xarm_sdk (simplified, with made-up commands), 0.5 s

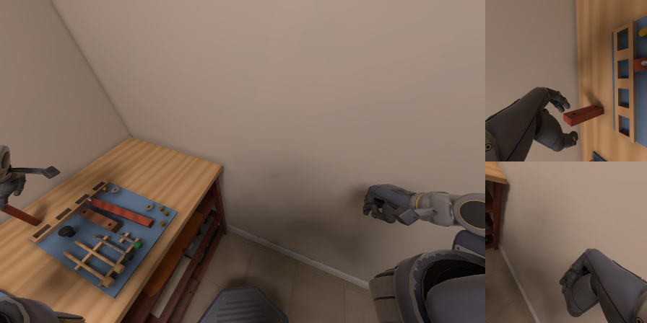R 304 -389 133, -1 0 -100, 100 1 -1, 0, tips 21 44 80, 17 48 124, 6 44 75, -10 40 66, -22 38 59. L 429 668 150, -38 51 -78, -89 -44 15, 47, tips 15 -19 124, 24 -80 125, 6 -81 125, -10 -40 66, -21 -39 60. Base. Camera 113 -6 573, 70 -6 -72, -9 -100 0
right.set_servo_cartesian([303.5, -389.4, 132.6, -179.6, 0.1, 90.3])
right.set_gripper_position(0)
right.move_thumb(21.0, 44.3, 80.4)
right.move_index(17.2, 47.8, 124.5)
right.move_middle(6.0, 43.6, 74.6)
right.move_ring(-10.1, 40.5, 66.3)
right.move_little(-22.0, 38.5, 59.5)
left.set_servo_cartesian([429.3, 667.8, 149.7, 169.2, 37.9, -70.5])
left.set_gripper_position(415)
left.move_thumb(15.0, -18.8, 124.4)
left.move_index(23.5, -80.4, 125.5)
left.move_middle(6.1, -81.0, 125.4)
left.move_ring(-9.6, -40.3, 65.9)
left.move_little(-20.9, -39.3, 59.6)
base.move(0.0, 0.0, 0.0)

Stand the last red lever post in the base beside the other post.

right.set_servo_cartesian([303.4, -389.4, 132.8, -179.6, 0.1, 90.3])
right.move_thumb(21.0, 43.8, 80.5)
right.move_index(16.9, 47.5, 124.8)
right.move_middle(5.8, 43.9, 73.8)
right.move_ring(-10.2, 39.9, 66.8)
right.move_little(-22.0, 38.5, 59.4)
left.set_servo_cartesian([414.7, 685.5, 165.9, 174.3, 21.8, -102.1])
left.set_gripper_position(273)
left.move_thumb(15.1, -24.3, 123.9)
left.move_index(23.6, -70.3, 125.0)
left.move_middle(6.1, -70.8, 124.8)
left.move_ring(-9.7, -40.3, 66.0)
left.move_little(-20.7, -39.3, 59.6)
base.move(0.2, -0.1, 0.0)
